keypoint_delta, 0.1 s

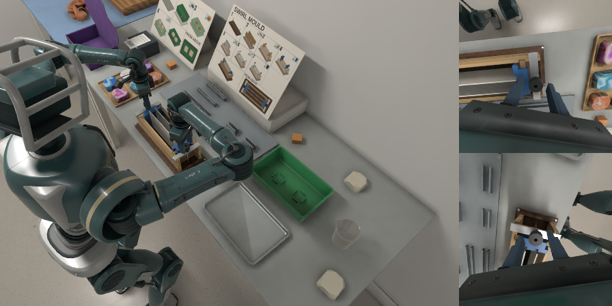R -153 964 760, 0 100 0, -39 0 -92, 45. L -329 963 980, 0 100 0, -34 0 94, 45. Base. Camera 1087, 0 80 60, 100 -1 0

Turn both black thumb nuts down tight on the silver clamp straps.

R500498500 L500498500 B500500500
